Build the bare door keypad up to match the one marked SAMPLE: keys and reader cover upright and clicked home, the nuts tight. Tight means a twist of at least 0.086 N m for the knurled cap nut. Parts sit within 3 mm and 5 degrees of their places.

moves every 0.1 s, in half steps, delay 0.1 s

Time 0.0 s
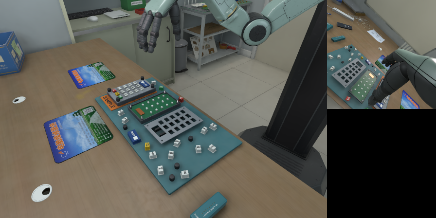C538 R501561419500600500430500429115t519487648i527625649m505626650r484626645e583560442

hold
Rm500498500
Ri497500500m500477498r500488501
Ri495500500m501448482r500451492
Ri493500499m502436455r502430465
Rm502454450r503441438
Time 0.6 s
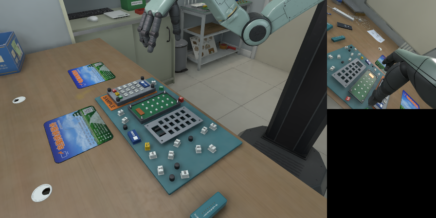C538 R501561419500600500430500429098t519487648i523624649m506585640r483591643e583560442

Rm502480465r504473445
Rm501496486
Rm500498492r500500491
Ri500501500m500500494
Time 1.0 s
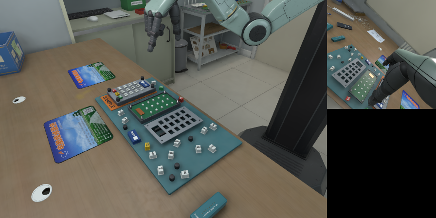C538 R501561419500600500430500429081t520487647i520621650m508553595r487549581e583560442

R505510496500506500500t500503501i500497500
R509524489500514500500t500507501i500494500
R521546473500532500500t500510501i500491500
R536570457500554500500t500511500i500490500
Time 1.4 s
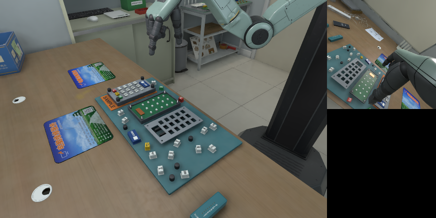C538 R502565417500600500424500435073t520492649i520616650m508553590r487549580e585562441

R545586446500566500500t500510500i500490500
R547594444502570501500t500510500i500489498
R544596448502570501500t500510500i500489492
R542592451502564501500t500510495i501490486
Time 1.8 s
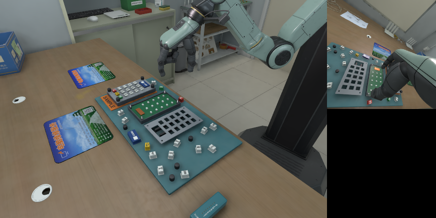C538 R511584406500600499402500480053t520505649i520601649m508553590r487549580e604578431

R533572462502550501500t501511488i502491483
R520550475502530501500t501510484i502492488
R510530487500516500500t501507487i501491495
Rt501507491i501490499
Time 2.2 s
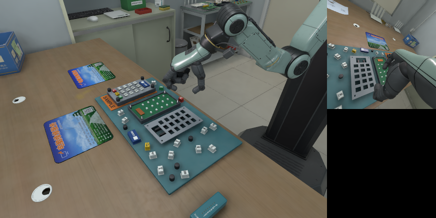C538 R518598398500600500401500512032t521520635i522588630m508553590r487549580e617585424

Rt501508495i501490500
Rt501510498i501495500
Ri501495500
R501500498t500507500i500496500
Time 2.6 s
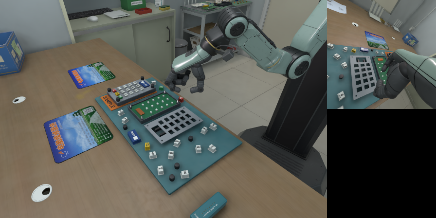C538 R518599398500600500401500513017t522530629i523578630m508553590r487549580e618585424

Rt500507500 B500500499
R503500499t500499499i500497499 B501500498
R504500498500498500500t500497500i500499500 B501500496
R505502496t500499500 B501500495
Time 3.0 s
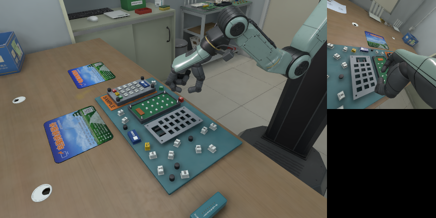C538 R518599398500600500401500513010t522534629i524574630m508553590r487549580e618585424

R505500496t500503500 B502500494
R506500494500498500500t500505500 B503500492
R508500491t500503499i500497499 B503500491
R510500487500498500500t501507497i502492497m500500497r500500497 B503500490
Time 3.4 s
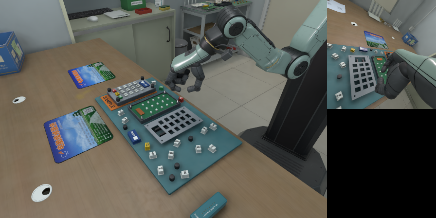C538 R517599400500600500401500514008t522537629i524574631m508553590r487549580e617586424

R511498486500496500500t500501500i500501500m500499500r499500500 B503500489
R512500484500496500500m500500501r500500501 B503500488
R513500482500496500500i499505502 B504500487
R514500481500496500500 B505500486
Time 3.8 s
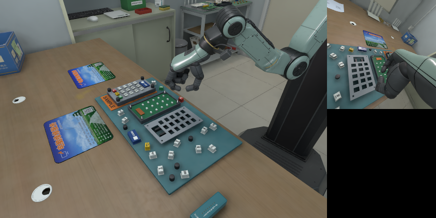C538 R517599401500600500401500515005t523539628i524574630m508552589r486548580e617586425

R515500479500494500500 B505500485
R519500477500494500500 B505500483
R520500475500494500500 B505500482
R521500473499494497500 B505500482
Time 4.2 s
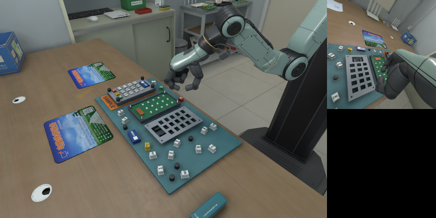C538 R516599402499600500401499516006t522538629i524574631m508553590r487549580e616587425

R521500470499494497500 B506500481
R522500469500492500500 B506500480
R523500467500492500500 B506500479
R526500466500492500500 B506500479
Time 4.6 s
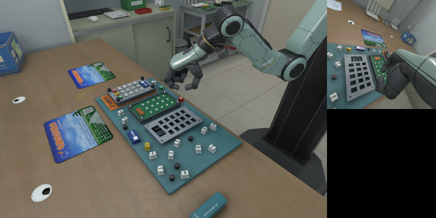C538 R516599403500600500401500516006t522538629i524574631m508553590r487549580e615588425

R526500466500492500500 B507500478
R525500464498492499500 B507500478
R524500461498492499500 B507500477
R527500460500490500500 B507500476
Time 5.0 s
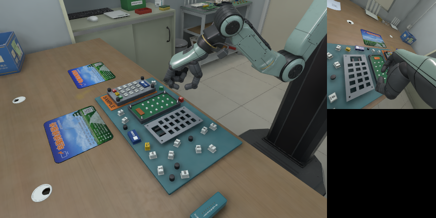C538 R516599404500600500401500517006t522538629i524574631m508553590r487549580e615589425

R529500461500490500500 B507500476
R529500461498492499500 B507500476
R528500459498492499500 B507500476
R526500458500490500500 B508500476
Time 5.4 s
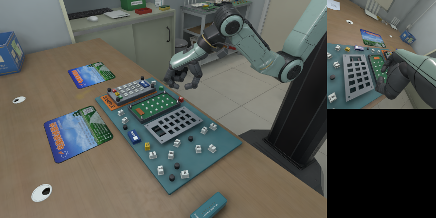C538 R516599404500600500402500518006t522538629i524574631m508553590r487549580e614590426

R528500459500490500500 B508500476
R528500459501490498500 B507500475
R528500459501490498500 B507500475
R528500459498490499500 B507500476
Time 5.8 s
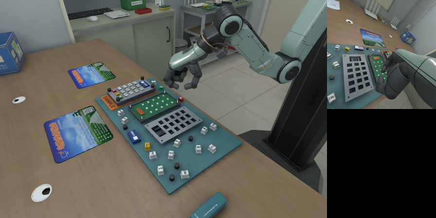C538 R516599404500600501402500517006t522538629i524574631m508553590r487549580e613591426

R529500457498490499500 B508500476
R529500457498490499500 B508500476
R526502458500490500500 B507500477
R526500458500490500500 B506500477
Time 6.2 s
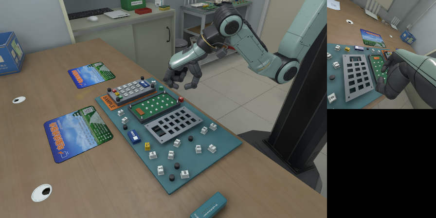C538 R515599404500600500401500517006t522538629i524574631m508553590r487549580e612592427

R528498459498492499500 B507500477
R527500460498492499500 B507500478
R524502461500490500500 B506500479
R524500461500490500500 B506500480
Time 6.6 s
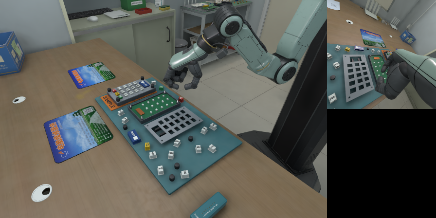C538 R516599404500600500402500517006t522538629i524574631m508553590r487549580e611593427

R525498464498492499500 B506500480
R522500464498492499500 B506500481
R521500466500492500500 B506500482
R521500466500492500500 B506500483
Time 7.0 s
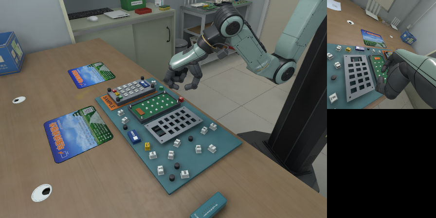C538 R516599403500600500401500517006t522538629i524574631m508553590r487549580e610593428

R521500466498492499500 B505500483
R521500470498494499500 B504500484
R520500472500494500500 B504500486
R517500473500494500500 B504500487
